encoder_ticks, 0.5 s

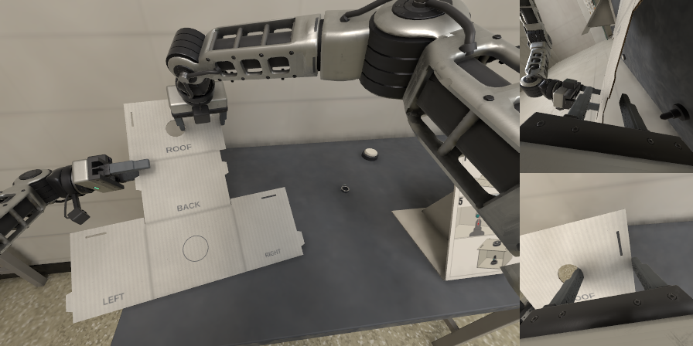R joints 108 11 -107 72 -102 65 -114, 628 -28 224, 59 0 -81, 1 -100 0, 87. L joints 55 30 -50 50 145 -79 139, 561 112 161, 1 -100 0, 59 0 -81, 50. Torso joints 403. Base. Head -17 40. Camera 122 -25 466, 73 -22 -64, -29 -96 0
3273,2169,828,2862,889,2789,748,87,2675,2388,1483,2616,3701,1151,3635,50,403,0,0,2048,1857,2502

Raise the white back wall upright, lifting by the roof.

3273,2169,828,2862,889,2790,748,77,2676,2388,1482,2615,3701,1150,3638,0,403,0,0,2048,1857,2502
